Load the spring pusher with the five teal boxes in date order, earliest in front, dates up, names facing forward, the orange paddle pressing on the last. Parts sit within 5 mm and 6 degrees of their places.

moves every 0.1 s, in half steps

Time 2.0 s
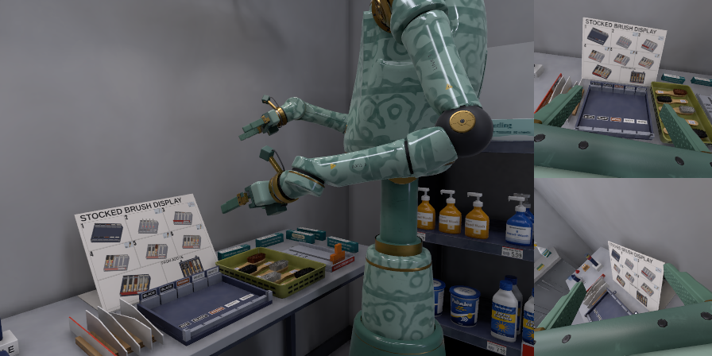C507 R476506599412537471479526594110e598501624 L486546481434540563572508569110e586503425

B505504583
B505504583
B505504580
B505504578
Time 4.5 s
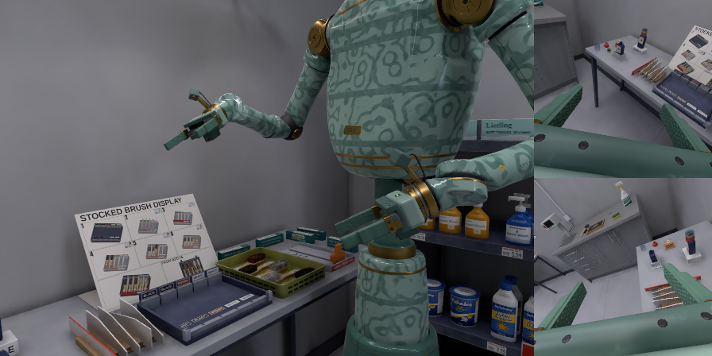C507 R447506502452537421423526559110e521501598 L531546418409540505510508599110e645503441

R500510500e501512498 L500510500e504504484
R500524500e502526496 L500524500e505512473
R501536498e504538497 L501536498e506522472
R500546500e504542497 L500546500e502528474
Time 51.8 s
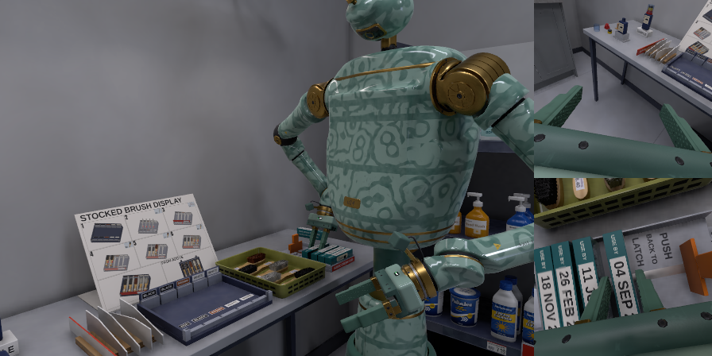C507 R543616613468589468428500570035e519508632 L531581418409540506510508599110e649539429

R503444504500504500500
R502438517499514502500
R504446536499524502500
R505468562496540503500
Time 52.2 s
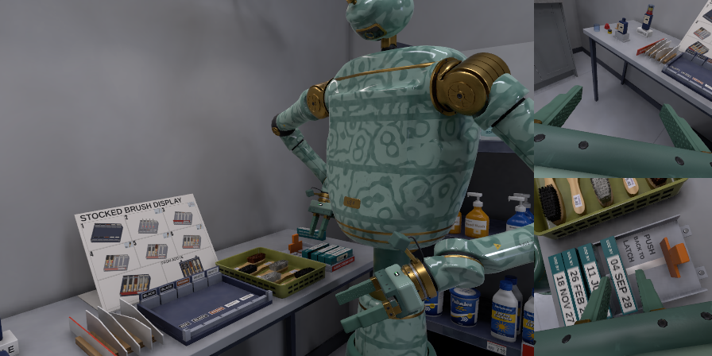C507 R544605617465589471435499576035e517500634 L531581418409540506510508599110e649539429

R509488582496554503500
R510496592498560504500
R513498595500564504500
R512500597500566504500
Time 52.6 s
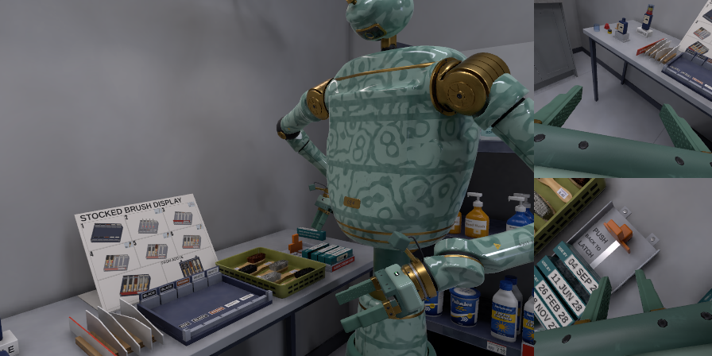C507 R546603639453588490480500598035e522502636 L531581418409540506510508599110e649539429

R513500598500566504500
R515500599502564505500
R515500599503564504500
R516498597503566504500
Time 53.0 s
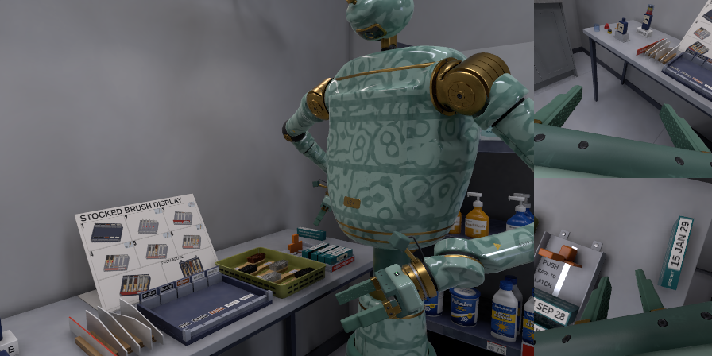C507 R550603660451586513527500596035e527505637 L531581418409540506510508599110e649539429

R516500597503564504500
R513510591504556502500
R508522579504548502500
R498538555502532501500e511530492
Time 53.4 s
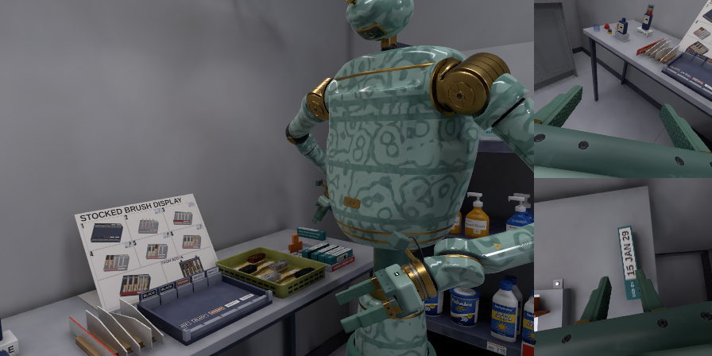C507 R552606678458585532561501579035e531507637 L531581418409540506510508599110e649539429

R490544531502516501500
R491530513
hold
R500502500
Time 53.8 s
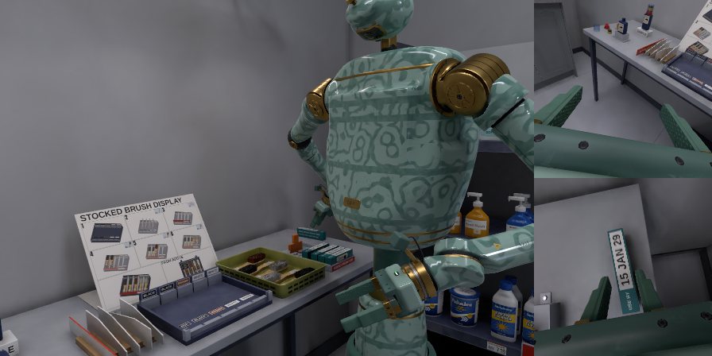C507 R551612681459585534565500576035e532512635 L531581418409540506510508599110e649539429

hold
R500502500501500498515
R495512504
R488524510500500500500
R487528511
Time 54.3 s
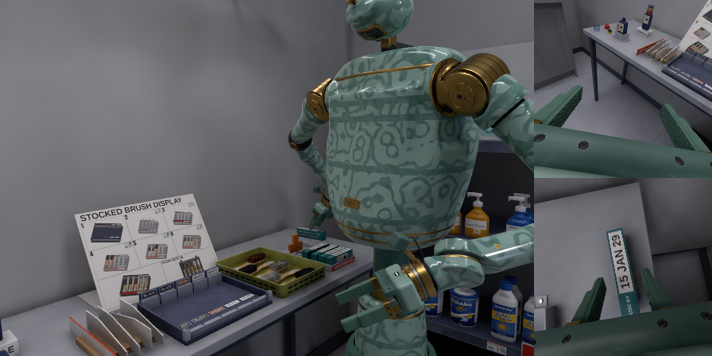C507 R550614682459585534565500576050e533514635 L531581418409540506510508599110e649539429

R487528511
R488528510
R489524508
R493514505
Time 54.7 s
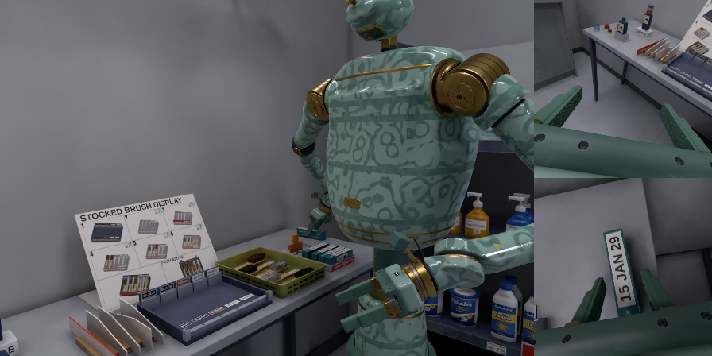C507 R547620685459585534565500576050e536518633 L531581418409540506510508599110e649539429

hold
hold
hold
R500498500500500500460
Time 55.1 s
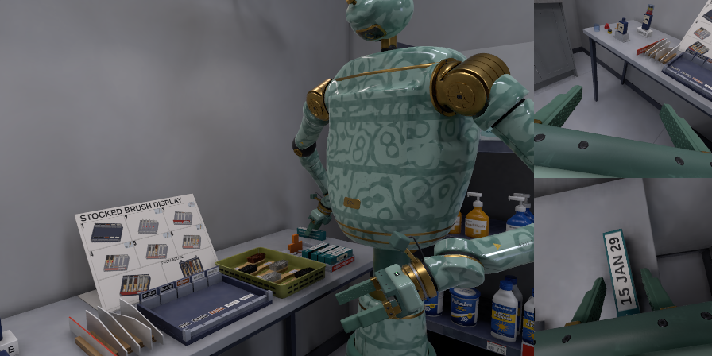C507 R547621685459585534565500576050e536519632 L531581418409540506510508599110e649539429

R500498500500500500460
R500500500500500500461
hold
R501494498
R503470499
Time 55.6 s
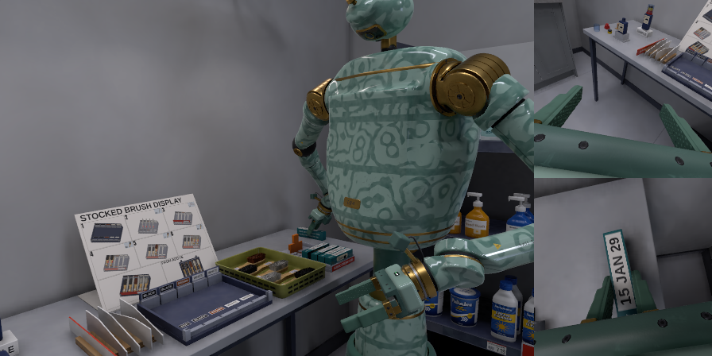C507 R547621685459585534565500576025e536518633 L531581418409540506510508599110e649539429

R502440501
R499422502
R499416497500502500500
R497420485500512500500
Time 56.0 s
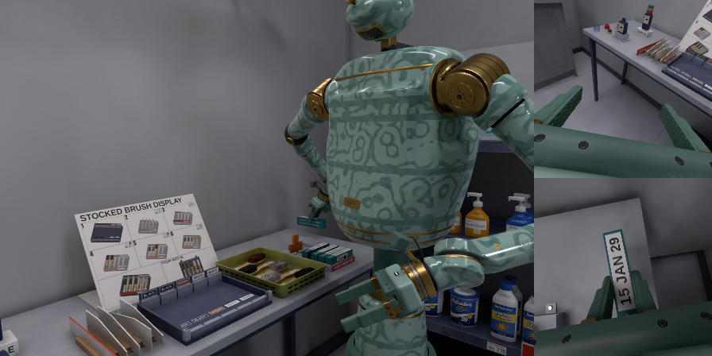C507 R547605684460585535565499576025e528506637 L531581418409540506510508599110e649539429

R494434469499526502500
R489460449499542502500
R487486432499556502500
R487498423500562500500
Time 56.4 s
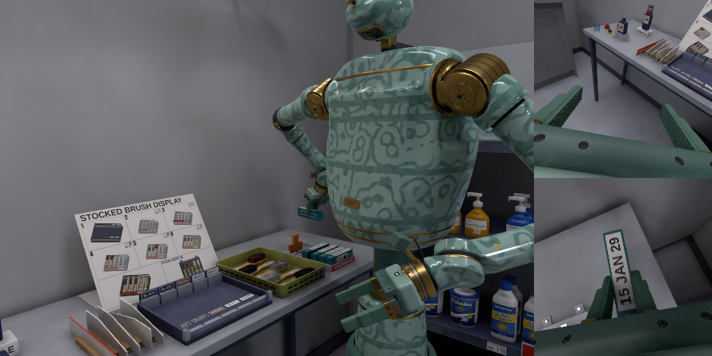C507 R545596676469584544582500558025e517493636 L531581418409540506510508599110e649539429

R489500419500562500500
R488500416499562502500
R488500416497562501500
R490502417498562499500
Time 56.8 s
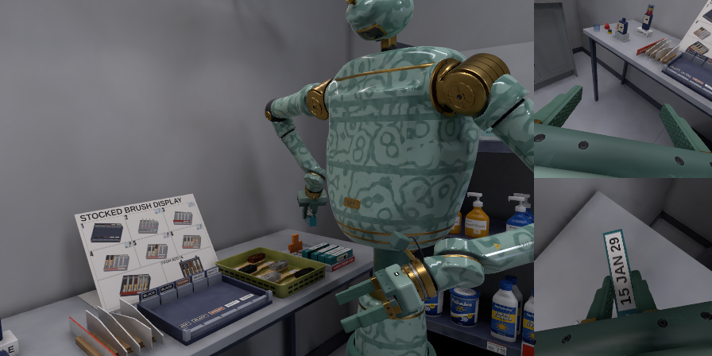C507 R542596656495585553600501508025e511486634 L531581418409540506510508599110e649539429

R488502416500562500500
R489504415500564500500
R488506416500564500500
R488510416500560500500
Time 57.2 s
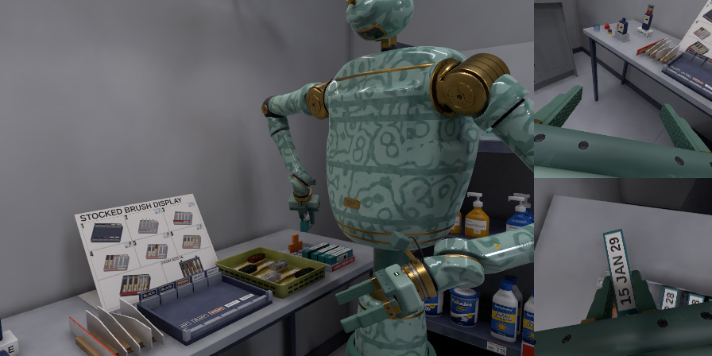C507 R539597637520585549592500461025e509484633 L531581418409540506510508599110e649539429

R490512422500556500500
R491510436500546500500
R494510452499534502500
R496506473499520502500
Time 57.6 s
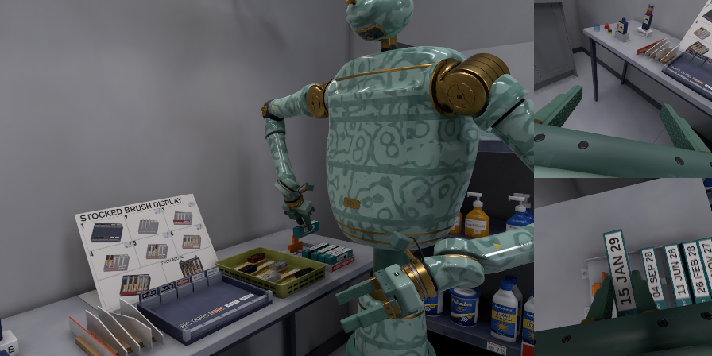C507 R537599623536585539574501432025e509487632 L531581418409540506510508599110e649539429

hold
hold
hold
hold
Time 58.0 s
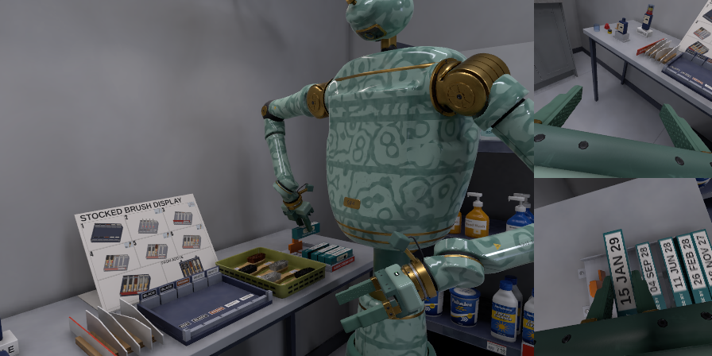C507 R537599622537585538571500430025e509488632 L531581418409540506510508599110e649539429

R503518499
R503538499
R503550499
R502552496500498500500
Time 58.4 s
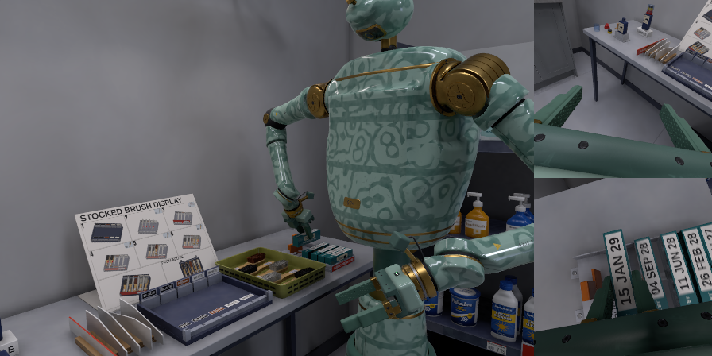C507 R537606622537585538571500430025e510495632 L531581418409540506510508599110e649539429

R502546496
R501538498
R502530496
R506522494e500524491
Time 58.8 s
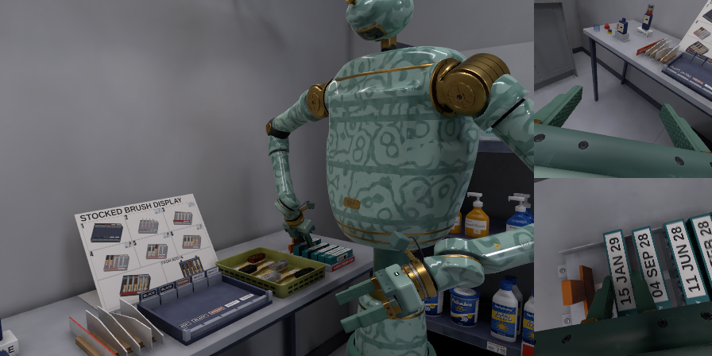C507 R538616621537585538572500431025e512503631 L531581418409540506510508599110e649539429

R509516491
R510510490
R508504493
hold
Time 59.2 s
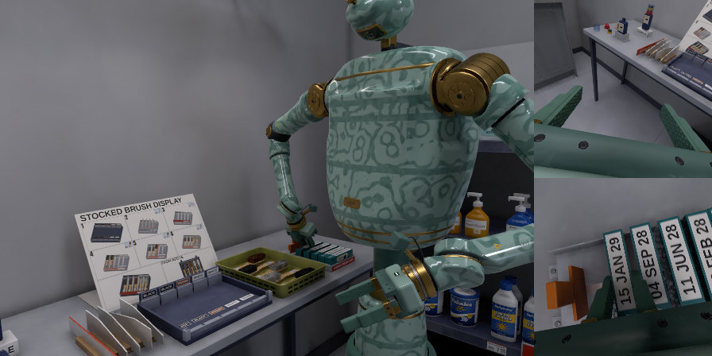C507 R539618619536585538572500431025e513506630 L531581418409540506510508599110e649539429

hold
hold
R500498500500500500510
hold
R500500500
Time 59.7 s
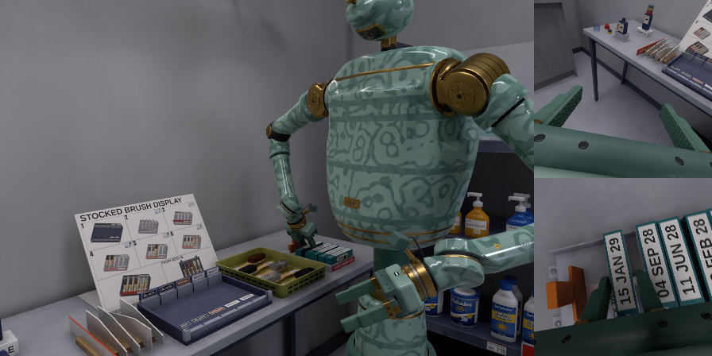C507 R540618619537585538572500431035e512506630 L531581418409540506510508599110e649539429

hold
R500486500
R500462500
R500442500
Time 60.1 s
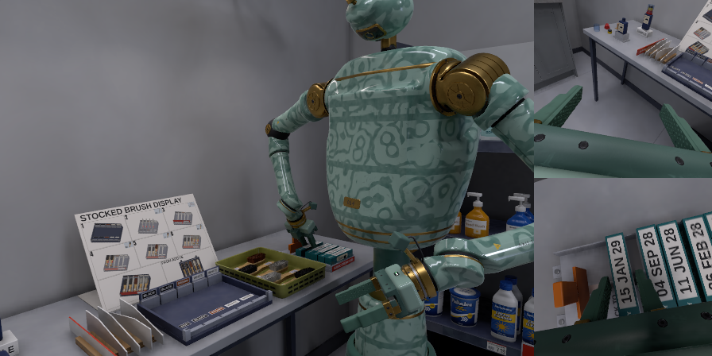C507 R539614619536585538572500431035e512503631 L531581418409540506510508599110e649539429

R500430500
R490438510
R471460530
R456480544
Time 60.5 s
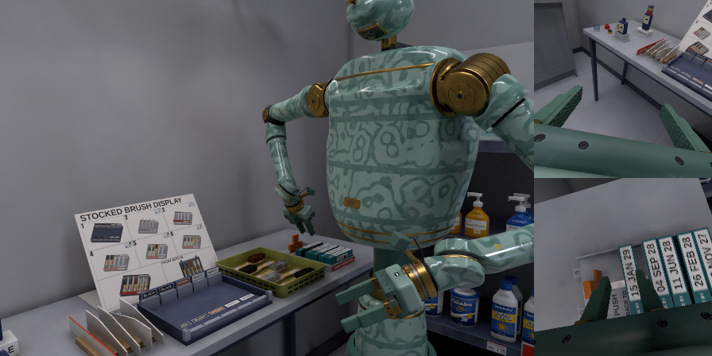C507 R536602622536585538572501431035e509490632 L531581418409540506510508599110e649539429

R449492550
R457508543
R472528526
R486542513
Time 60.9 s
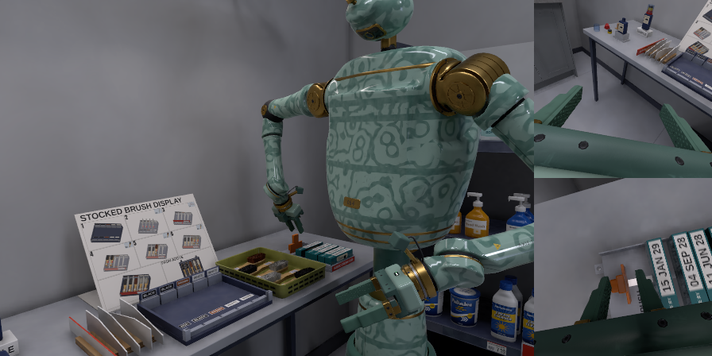C507 R528604631537585538572500431035e509488632 L531581418409540506510508599110e649539429

R495546504
R498534499
hold
R500502500
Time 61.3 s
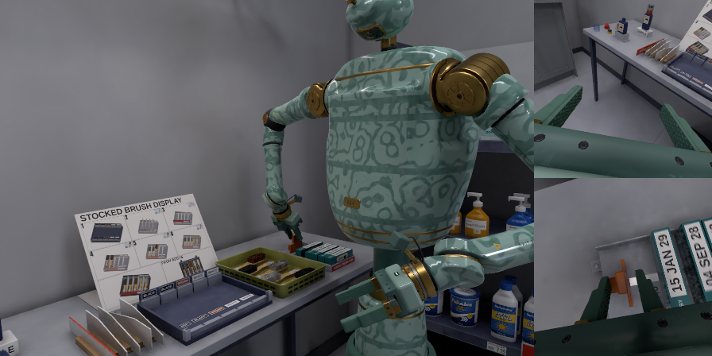C507 R527611631537585538572500430035e510495632 L531581418409540506510508599110e649539429

hold
hold
R500500500500500500479
hold
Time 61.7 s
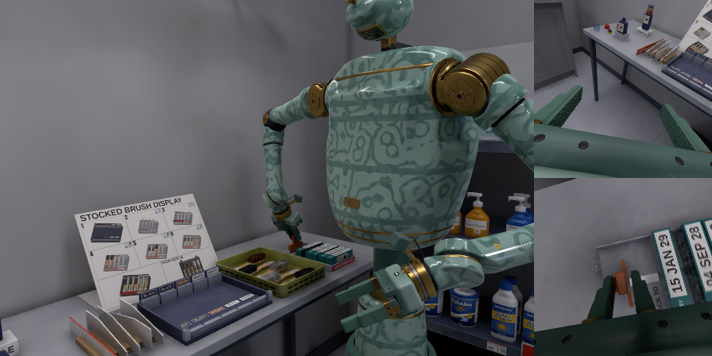C507 R527611631537585538572500431015e510495632 L531581418409540506510508599110e649539429

hold
hold
R507498495
R518500483
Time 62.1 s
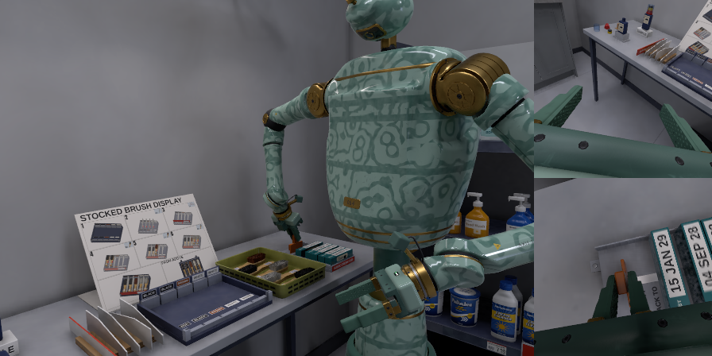C507 R528611631536585538572501431015e510495632 L531581418409540506510508599110e649539429

R528500474
R532500470
R528498474
R522500480
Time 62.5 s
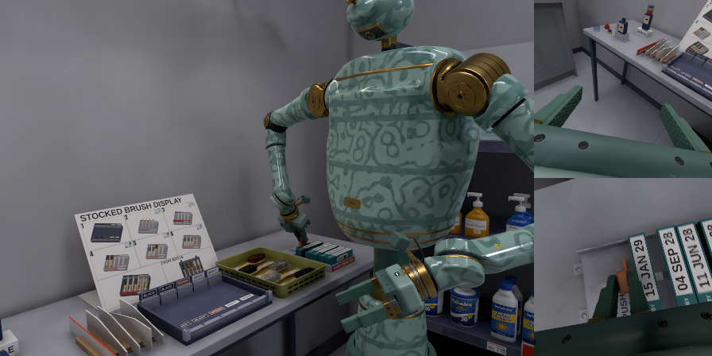C507 R534611624537585538572500430015e510497632 L531581418409540506510508599110e649539429

R518500483
R516500483
R516500483
R516500483
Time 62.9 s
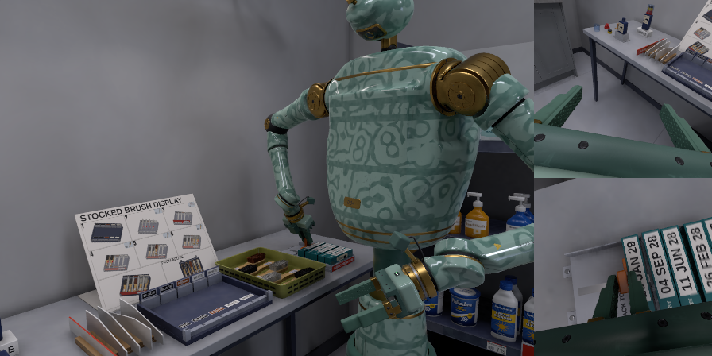C507 R538611620537585538572500430015e511500631 L531581418409540506510508599110e649539429

R515500485
R515500485
R511500488
hold
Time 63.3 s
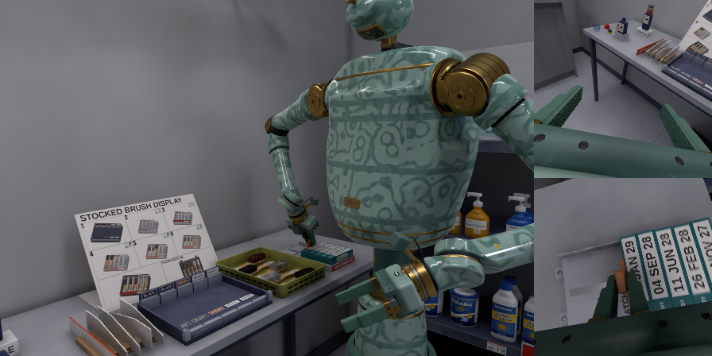C507 R541611618536585538572501431015e512501631 L531581418409540506510508599110e649539429

R503500499
hold
hold
R503476499500500500540
R503450499500500500540
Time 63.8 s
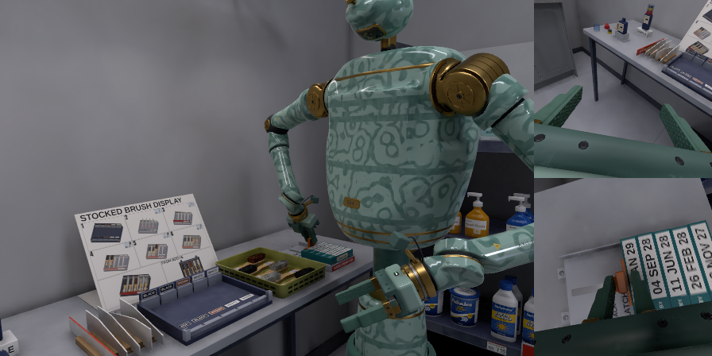C507 R541608618536585538572501431039e511500631 L531581418409540506510508599110e649539429

R502434492500500500540
R502434483500500500540
R506438467501502498540
R508444452501502498518
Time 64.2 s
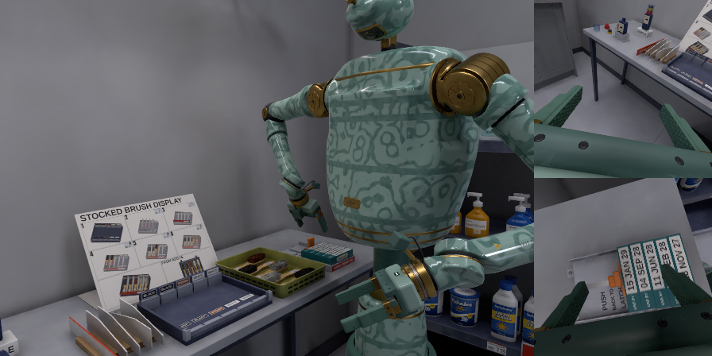C507 R542594612537585538572500430110e509490632 L531581418409540506510508599110e649539429

R508456452500500500500
R506468463
R504482480
hold
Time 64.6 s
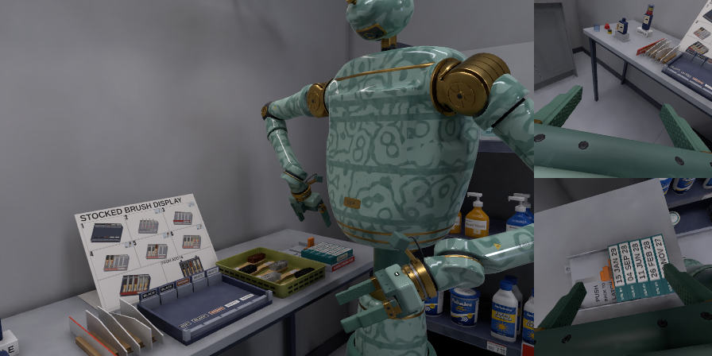C507 R543588606536585538572501430110e508489632 L531581418409540506510508599110e649539429

hold
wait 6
R501500498
hold
hold
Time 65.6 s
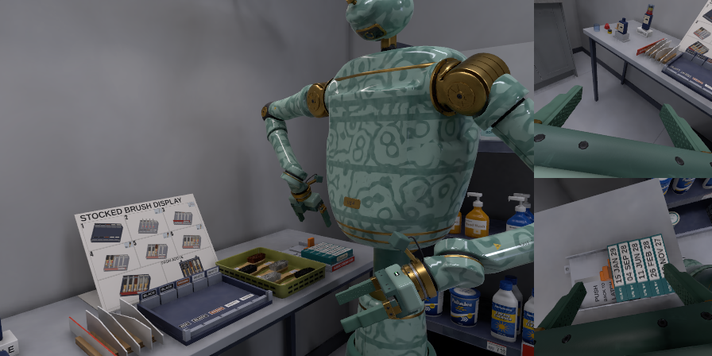C507 R543588605537585538572500430110e508489632 L531581418409540506510508599110e649539429

hold
hold
hold
hold
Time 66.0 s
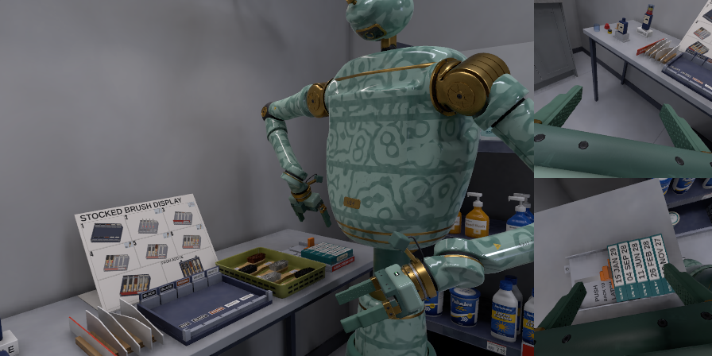C507 R543588605537585538572500430110e508489632 L531581418409540506510508599110e649539429

done
